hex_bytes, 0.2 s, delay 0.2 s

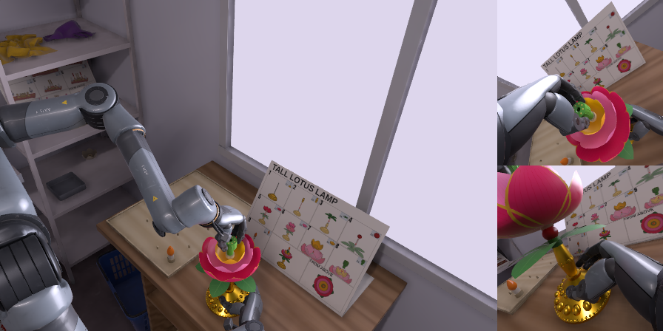R 1 991 703, -60 41 68, 68 -19 71, 48, tips 22 17 124, 26 77 124, 6 86 125, -13 41 61. L -9 793 717, -1 100 1, -63 0 -77, 26, tips 16 -26 123, 26 -70 125, 6 -69 125, -13 -40 64. Base. Camera 1034, 3 60 80, 100 -5 0

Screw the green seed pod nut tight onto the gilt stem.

800800800800800800A7E8008008008008008008008008008008008007FB8067FE80D7FE83EE168008008007FF80C7F58008008007FF8007EC800800800
